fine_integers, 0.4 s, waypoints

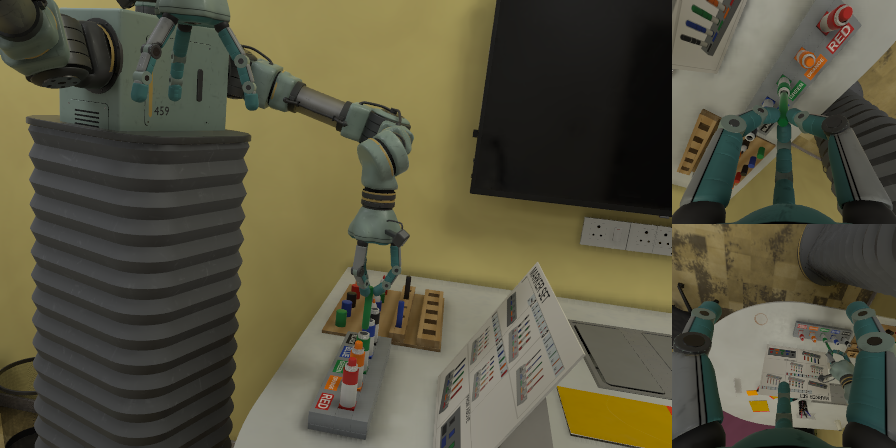R 377 -243 516, 0 0 -100, 0 100 0, 142, tips 0 -82 147, 71 41 147, -71 41 147. L 499 98 198, 0 0 -100, -7 -100 0, 8, tips 0 12 146, 12 -7 146, -9 -5 146. Base. Camera 957 -818 534, -50 84 -21, 85 52 9
37720,-24311,51639,-1,-31391,4,14210,0,-8183,14668,7070,4081,14674,-7070,4080,14674,49861,9764,19802,31381,-1051,59,811,0,1177,14608,1185,-681,14610,-932,-531,14635,0,0,0

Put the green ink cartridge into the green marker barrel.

37713,-24308,51645,0,-31393,26,14210,0,-8180,14669,7068,4079,14675,-7068,4079,14675,49582,9822,18902,31521,-1057,217,0,0,167,14098,-141,62,13886,389,218,13815,-21,11,0
